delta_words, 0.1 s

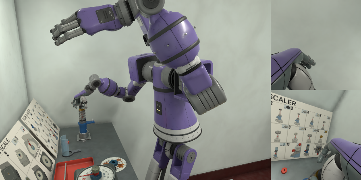R -374 433 1254, -5 99 -13, -94 0 34, 22, tips 17 21 106, 17 73 108, 6 43 74, -10 41 66. L -168 -27 576, -69 40 60, 64 -3 77, 96, tips 15 12 123, 21 -106 124, 4 -106 125, -13 -107 122. Base. Camera 648, 0 24 97, 100 1 0

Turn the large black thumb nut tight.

R right 16 away 9 tipaway 0 close 1t499500500i500500500m500500500r500500500 L right 2 up 1 away 1 tipaway 0
